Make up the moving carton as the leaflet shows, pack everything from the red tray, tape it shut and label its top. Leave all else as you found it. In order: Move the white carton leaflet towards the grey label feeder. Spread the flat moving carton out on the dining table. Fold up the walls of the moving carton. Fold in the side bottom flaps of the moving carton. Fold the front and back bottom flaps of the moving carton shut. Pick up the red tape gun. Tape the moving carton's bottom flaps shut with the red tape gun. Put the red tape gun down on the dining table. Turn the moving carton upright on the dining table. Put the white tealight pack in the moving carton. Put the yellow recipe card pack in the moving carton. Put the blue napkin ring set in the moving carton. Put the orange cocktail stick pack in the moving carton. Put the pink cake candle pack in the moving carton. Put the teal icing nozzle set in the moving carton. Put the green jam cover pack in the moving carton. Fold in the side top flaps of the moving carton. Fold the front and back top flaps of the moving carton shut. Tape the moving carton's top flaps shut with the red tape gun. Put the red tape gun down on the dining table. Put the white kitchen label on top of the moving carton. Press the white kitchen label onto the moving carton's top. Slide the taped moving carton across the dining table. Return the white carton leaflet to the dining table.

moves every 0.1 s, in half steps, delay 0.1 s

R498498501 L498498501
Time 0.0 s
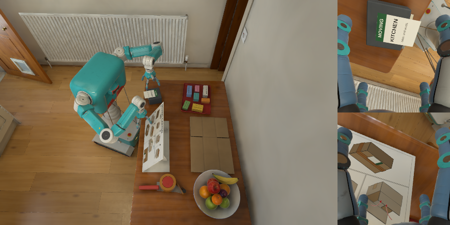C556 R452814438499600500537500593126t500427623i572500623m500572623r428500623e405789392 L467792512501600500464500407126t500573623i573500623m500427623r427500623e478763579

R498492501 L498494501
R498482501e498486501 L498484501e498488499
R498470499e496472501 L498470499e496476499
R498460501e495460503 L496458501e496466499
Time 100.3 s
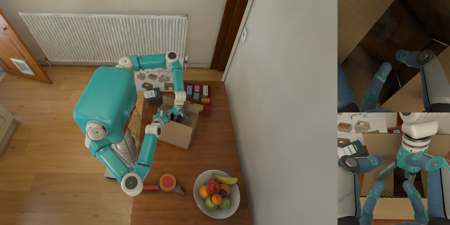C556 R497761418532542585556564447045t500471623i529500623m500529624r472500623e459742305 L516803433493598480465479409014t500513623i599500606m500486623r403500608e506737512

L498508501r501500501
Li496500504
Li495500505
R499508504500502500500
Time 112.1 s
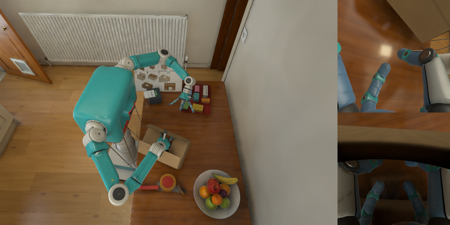C556 R499797388528571564548548426045t500471623i529500623m500529623r471500623e443753295 L527799457473569433474427436019t500516623i596500609m500484623r410500614e492751544

L496502501
hold
hold
hold
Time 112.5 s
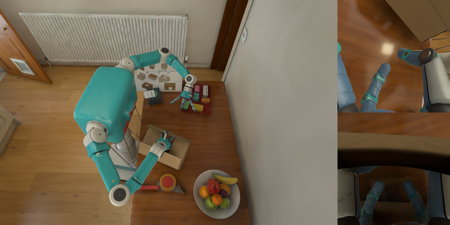C556 R500796388528569567548550428044t500471623i529500623m500529623r471500623e442754294 L527800457473569433474428436019t500516623i596500609m500484623r410500614e491752544

hold
R503504511498500501500
R507506521491500504500
R510510524488500505500
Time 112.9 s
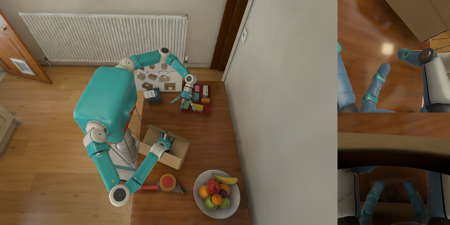C556 R500796389527570566548549427044t500471623i529500623m500529623r471500623e445755296 L527800457473569433474428436019t500516623i596500609m500484623r410500614e491752544

R510510524488500505500
R508512523488502505500
R508512523488502505500
R508512523488500505500
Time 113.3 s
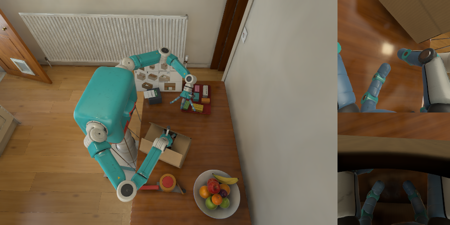C556 R502798394525577559546544423044t500471623i529500623m500529623r471500623e453755302 L527800457473569433474428436019t500516623i596500609m500484623r410500614e491752544

R509514521488500505500
R509514521488500505500
R507516521488500505500
R507516521488500505500
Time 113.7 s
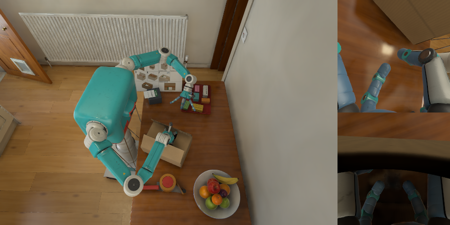C556 R504801398522582553545540420044t500471623i529500623m500529623r471500623e458755307 L527800457473569433474428436019t500516623i596500609m500484623r410500614e491752544

R507514519488500505500
R506514516490500506500
R506514514491500504500
R506512514491500504500
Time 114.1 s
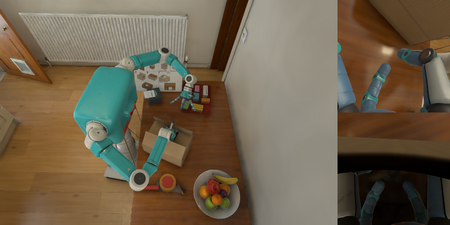C556 R506804402517588545543534416044t500471623i528500623m500529623r471500623e465755315 L527800457473569433474428436019t500516623i596500609m500484623r410500614e491752544

R505512514493502504500i501500500
R502514509495502503500 L500498500
R499514502495500503500
hold
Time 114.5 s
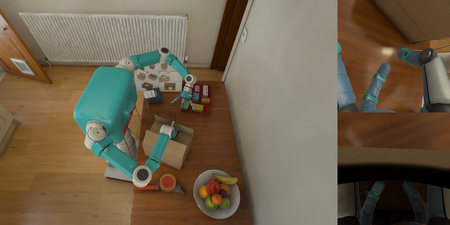C556 R507804405517589542542532415044t500471623i528500623m500529623r471500623e467754317 L527800457473569433474428436019t500516623i596500609m500484623r410500614e491752544

hold
R496500499
R497488497
R497474497
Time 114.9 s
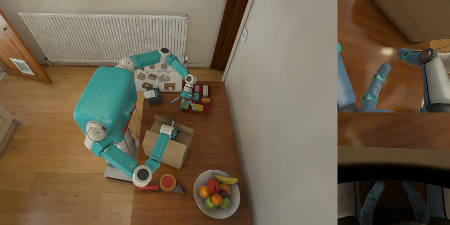C556 R507804404516590541542531415044t500471623i529500623m500529623r471500623e467754317 L527800457473569433474428436019t500516623i596500609m500484623r410500614e492752544

R495464495
R494462492e499472489
R494460490
R492442485
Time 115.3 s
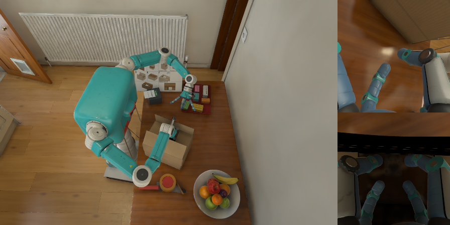C556 R506798403516590540542531415044t500471623i529500623m500529623r471500623e468750316 L527800457473569433474428436019t500516623i596500609m500484623r410500614e492752544

R489422480
R485414477
R485416473
R481424462
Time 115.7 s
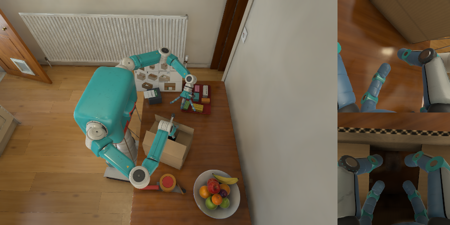C556 R504781398516590540542531415044t500471623i529500623m500529623r471500623e465739311 L527800457473569433474428436019t500516623i596500609m500484623r410500614e492752544

R475438448
R466462433505500497500
R461484423509502496500
R460498419514502495500e400496425
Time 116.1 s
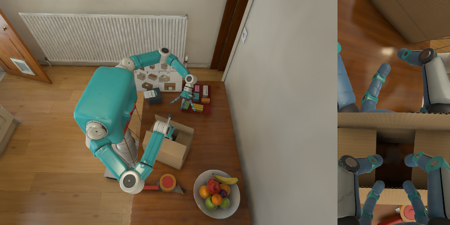C556 R499770388517589542542532415044t500471623i529500623m500529623r471500623e457734303 L527800457473569433474428436019t500516623i596500609m500484623r410500614e492752544

R460502419516502494500 L497498497
R459502421517502492500 L491506479
R459504421517502492500 L486514459498502501500
R462510419516502494500 L485516450
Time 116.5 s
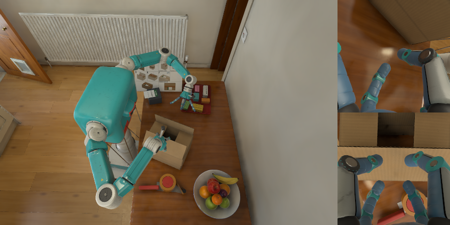C556 R490771368523582552542540419044t500471623i529500623m500529623r471500623e426732286 L526801454472569433474428436019t500516623i596500609m500484623r410500614e493753541

R464522426514502494500 L485516450498502501500
R472546449515502492500 L485516450498502501500
R485570473517502492500 L485516450498502499500
R498582493516502494500 L485516448496502499500
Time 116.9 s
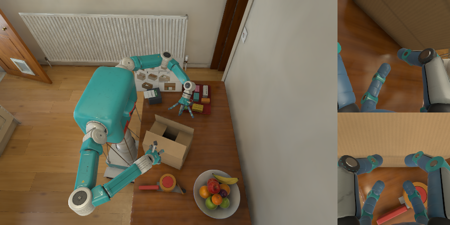C556 R483776356528575560543546422044t500471623i529500623m500529623r471500623e409728284 L523805444470567432474426438019t500516623i596500609m500484623r410500614e495756536

R503588505516502494500 L483516448496502501500
R504588509516502494500 L483514450498502501500
R503586511514502494500e506564500 L481512449498502501500
R503586511 L479506449498502501500
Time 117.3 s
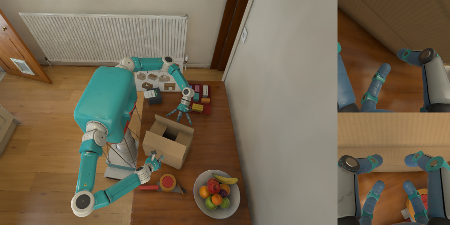C556 R484795356532565569544554428044t500471623i529500623m500529623r471500623e408739283 L520809433469566431473425440019t500516623i596500609m500484623r410500614e497761529

R503580511 L479500455498502501500
R502548507 L486498474498502499500
R499514502 L494498490
hold
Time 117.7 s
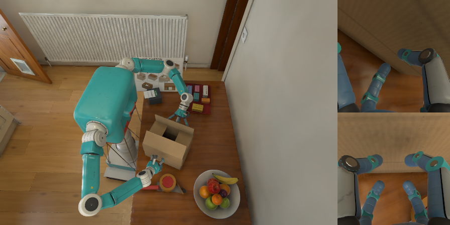C556 R485811358533562571545555430044t500471623i529500623m500529623r471500623e411751284 L516810423467564431473424442019t500516623i596500609m500484623r410500614e499763522

L498498501
hold
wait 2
L497498503
hold
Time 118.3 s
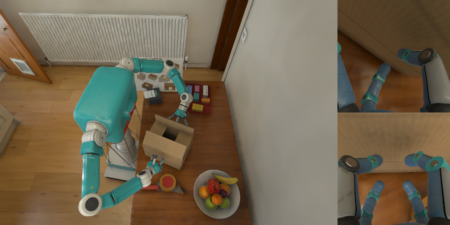C556 R485811358533563570545555430044t500471623i529500623m500529623r471500623e411751284 L516810424467564431472423442019t500516623i596500609m500484623r410500614e499763523

hold
hold
R509498506500498500500 L495498486500498500500
R517498513 L492498475500496500500
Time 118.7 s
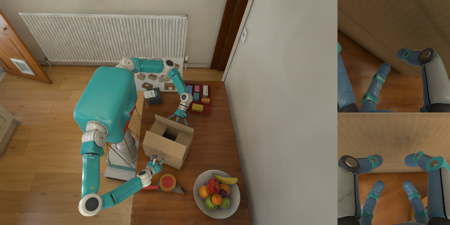C556 R485811358533563571545555430044t500471623i529500623m500529623r471500623e412752284 L515810423468564431473423442019t500516623i596500609m500484623r410500614e499763522

R515498514500498500500 L490496475
R508496515 L491496481
R506496516 L490496485
R504498516 L491498487
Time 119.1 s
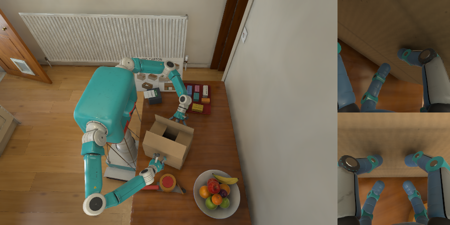C556 R488811362532563571546555430044t500472623i529500623m500529623r471500623e415754285 L514810418469564430474424441018t500515622i596500609m500484623r410500614e500763520

R503498511 L494498490t500501501
hold
Lt500506504
Lt500508504
R503496505t500497502 L495498496t500509504
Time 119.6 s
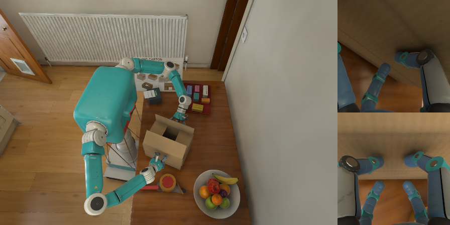C556 R488811362532563571546555430042t500473622i528500623m500529623r471500623e416754285 L514810418469564430474423441013t500510621i596500609m500484623r410500614e500763519

R506486514501498498500t500496502 L494488507500498500500t500510505e501486511
R512476524501494498500 L493476517500494500500t500511505
R518476534500490500500t500494502 L493476527500492500500t500512505
R522484539500490500500 L491486535500490500500t500513505
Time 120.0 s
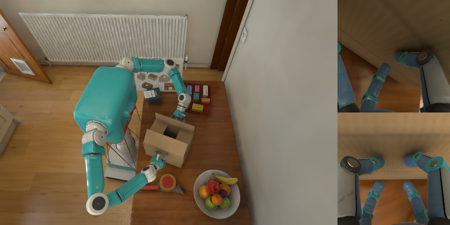C556 R491808366529563572549555432041t500474622i528500623m500529623r471500623e420754286 L514807422472565429476424440013t500510621i596500609m500484623r410500614e499759524

R524490542500488500500t500493502i502500501 L492492537499488502500t500514505
R523492544500488500500t500492502 L493494540499488502500t500515506
R523494546501488498500 L493496540500490500500t500516506
R523496546501488498500t500491503i503500501 L491498539500490500500t500517506
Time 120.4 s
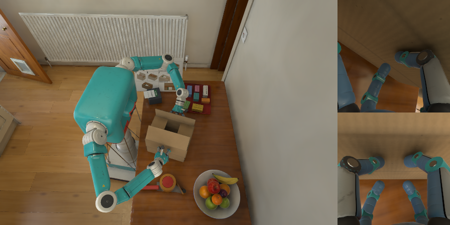C556 R495808373523563574554555436041t500474622i527500623m500529623r471500623e426758289 L514806431478565427481424438014t500512622i596500609m500484623r410500614e497758532

R523498546502488501500 L492498537498488499500t500517506
R523500546502488501500t500490503i504500501 L492500535498488499500t500518506
R521504543500490500500 L492504531500490500500
R519506538501492498500t500489502 L491508525499492502500t500519506
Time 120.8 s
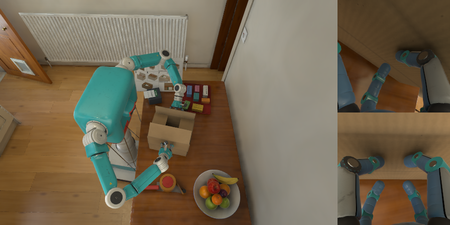C556 R500809381516563576560555442041t500474623i527500623m500529623r471500623e437763295 L513807441485565425487424436015t500513622i596500609m500484623r410500614e490755544

R513512528501494498500i505500501 L494512513
R505514518t500488503 L495516505498498499500t500519505
R499508502t500488503 L496508507t500519505
R495498488 L496498514t500519505
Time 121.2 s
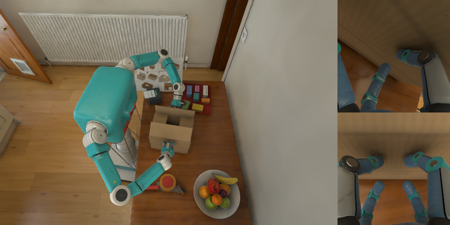C556 R502811384514562577562555444043t500472623i528500623m500529623r471500623e440766297 L513810445487565425489424436018t500516623i596500609m500484623r410500614e488756546

R495496482500500500500i502500500 L499494518
R494490478498500499500i498500500 L502490523502500501500t500509502
R496462478491502502500t500502499i497500499 L502468523511500499500t500497500
R496430484482500504500t500507498 L501440519520500495500t500487497
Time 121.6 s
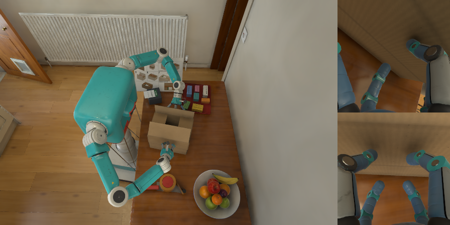C556 R501808379514564575562554443053t500463625i530500624m500529623r471500623e438763295 L514807450487567427489425434034t500531627i596500609m500484623r410500614e486753550

R499416504476500504500t500508498e533424494 L502428515526500495500t500486496
R503418526476500504500t500506499e547430509 L500426508526502497500t500490497
R506426545478500504500 L499426502526502497500t500495498
R507434558478500504500 L499424498526500495500e520434479
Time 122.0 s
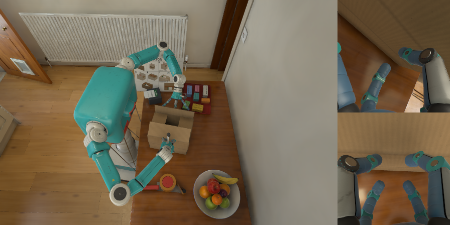C556 R502792383511577563560545434045t500471623i529500623m500529623r471500623e447748297 L514792452490580441487440421020t500517624i596500609m500484623r410500614e490738548

R508440562476500504500 L498424493524500494500
R507444560479500502500 L498430491522500496500
R504464538487500503500 L499456496515500498500
R501486513
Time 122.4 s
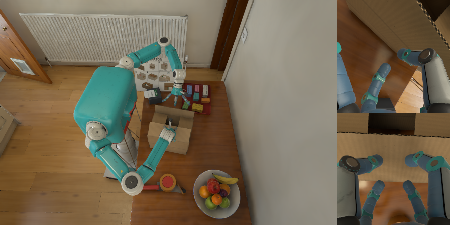C556 R504781395509585551559537428044t500471623i529500623m500529623r471500623e460739306 L515779451493588454485453413019t500516623i596500609m500484623r410500614e493728543

hold
hold
R492508508501504498500 L496496491500502500500
R488520515500508500500 L496496484500504500500
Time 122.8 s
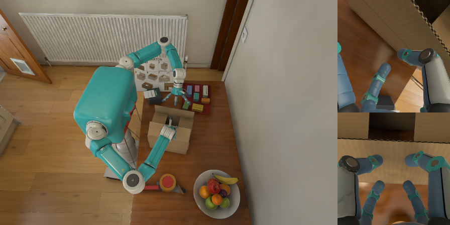C556 R504781395509585551559537428044t500471623i529500623m500529623r471500623e461739307 L515779451492588454485453413019t500516623i596500609m500484623r410500614e493728543

R492522521498506501500 L496498482500504500500
R499520525494504500500 L496498482500504500500
R503520528498502499500 L496496482500504500500
R503520526504500499500 L496496484500504500500
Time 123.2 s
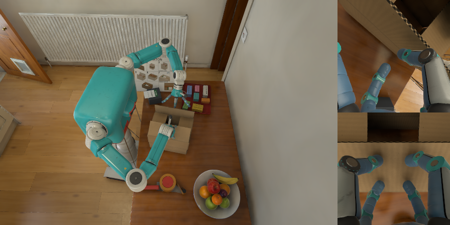C556 R503787400511587549556535425044t500472623i529500623m500529623r471500623e464742310 L514778446491589455482454413019t500516623i596500609m500484623r410500614e496728539

R502522521509500498500 L496498491
R503526519509500498500
R501530513
R500530506r499500501 Lt500501501
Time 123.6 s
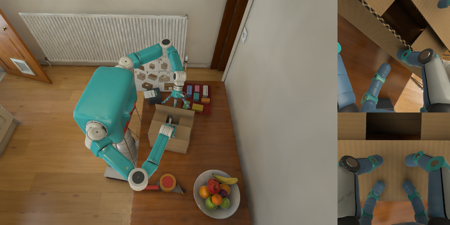C556 R504792404512584553556538427043t500472623i529500623m500528622r473500622e464746312 L514778445490589455481454413017t500515622i596500609m500484623r410500614e497728538

R499522502m500501501r498500502
Lt500502501
Rm500505503r494500503
Rr493500504 L501498498t500503501
Rm500507504r492500504
Rr491500504 L499498489500502500500
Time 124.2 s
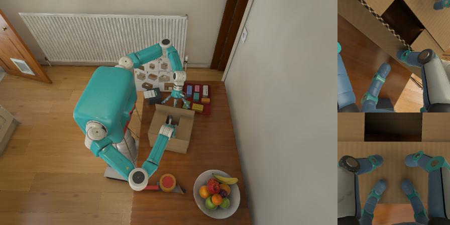C556 R504792404512584553556538427040t500472623i529500623m500525621r476500621e465747312 L513778445490589455481454413017t500514623i596500609m500484623r410500614e497728538

Rm500508504r490500504 L498496479t500504502
Rm500509504r489500504 L497498474
Rm500510504r488500504 L495500472
Rm500511504r487500504 L495502472t500507503
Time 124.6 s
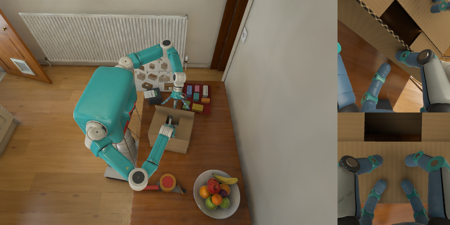C556 R504792404513584553556538427040t500472623i529500623m500525622r476500622e464747312 L513778442490589455481454414015t500512622i596500609m500484623r410500614e498729535

Rm500512504r486500505 L496504470t500509504e511496476
R499518504502498501500m500513504r485500505e499510502 L494506469t500511505
Rm500514504r484500505 L494508469t500512505
Rm500515504r483500505 L495512472t500514505
